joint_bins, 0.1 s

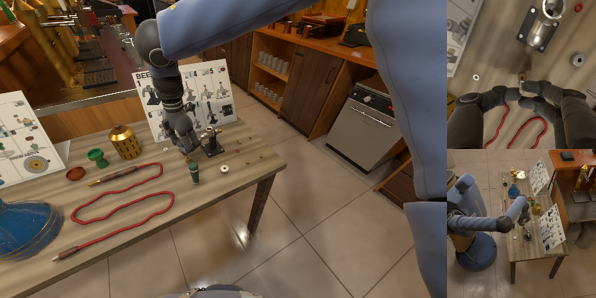R joints 119 4 -107 111 -66 21 -37, 586 169 84, 1 0 -100, -58 -81 0, 0, tips 0 -12 158, 15 11 160, -15 5 158. Torso joints 479. Head 2 45. Camera 137 2 537, 71 3 -71, 4 -100 0

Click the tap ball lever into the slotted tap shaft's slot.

133 131 131 126 125 134 124 0 128 128 128 128 128 128 128 127 128 128 128 128
